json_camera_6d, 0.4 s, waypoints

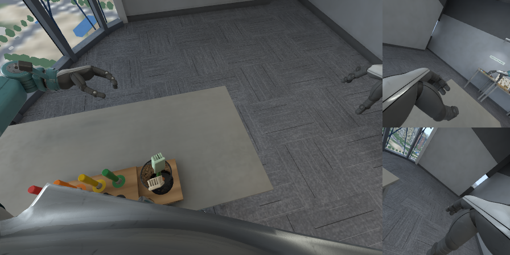R 493 -101 520, 0 38 92, 1 -92 38, 96, tips 15 -9 124, 21 103 125, 4 102 125. L -268 -123 547, 85 53 9, -40 74 -54, 42, tips 15 -19 124, 21 -75 125, 4 -75 125. Base. Head 10 60. Camera 615, 0 -51 -86
{"right": {"position": [0.493, -0.101, 0.520], "rotation": [-1.000, -0.006, 0.004, 0.006, -0.924, 0.382], "gripper": 0.096, "thumb": [0.015, -0.009, 0.124], "index": [0.021, 0.103, 0.125], "middle": [0.004, 0.102, 0.125]}, "left": {"position": [-0.268, -0.123, 0.547], "rotation": [0.351, -0.426, -0.834, -0.401, 0.736, -0.545], "gripper": 0.042, "thumb": [0.015, -0.019, 0.124], "index": [0.021, -0.075, 0.125], "middle": [0.004, -0.075, 0.125]}, "base": [0.000, 0.000, 0.000], "head": [0.178, 1.040]}

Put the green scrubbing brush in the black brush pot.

{"right": {"position": [0.493, -0.101, 0.520], "rotation": [-1.000, -0.005, 0.004, 0.007, -0.924, 0.383], "gripper": 0.096, "thumb": [0.015, -0.009, 0.124], "index": [0.021, 0.103, 0.126], "middle": [0.004, 0.103, 0.125]}, "left": {"position": [-0.336, -0.156, 0.555], "rotation": [0.354, -0.481, -0.802, -0.217, 0.792, -0.571], "gripper": 0.041, "thumb": [0.015, -0.019, 0.124], "index": [0.021, -0.075, 0.125], "middle": [0.004, -0.076, 0.125]}, "base": [0.000, 0.000, 0.000], "head": [0.178, 1.040]}
